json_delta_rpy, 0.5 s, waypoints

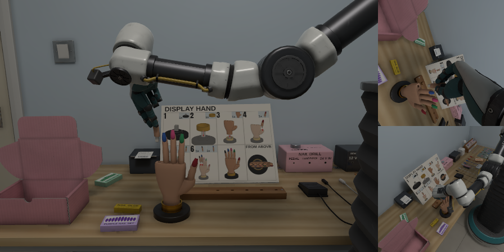R 569 -293 263, -34 -22 -92, 54 -84 0, 6, tips 15 36 125, 23 55 125, 7 60 126, -9 40 64, -22 39 58. Base. Camera 362 423 387, 15 -97 -18, -99 -15 -2

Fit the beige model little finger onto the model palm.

{"arm": {"position": {"x": 0.1, "y": -1.1, "z": -48.6}, "rotation": {"roll": 0.0, "pitch": -0.2, "yaw": 0.1}, "grip": 0.00, "thumb": {"thumb_x": 0.1, "thumb_y": 5.0, "thumb_z": -1.5}, "index": {"index_x": 0.6, "index_y": -0.1, "index_z": -0.5}, "middle": {"middle_x": -0.9, "middle_y": -3.7, "middle_z": -2.0}, "ring": {"ring_x": 0.0, "ring_y": 0.1, "ring_z": 0.4}, "little": {"little_x": 0.3, "little_y": 0.0, "little_z": 0.5}}, "base": {"forward": 0.2, "left": 0.1, "turn_left": 0.0}}
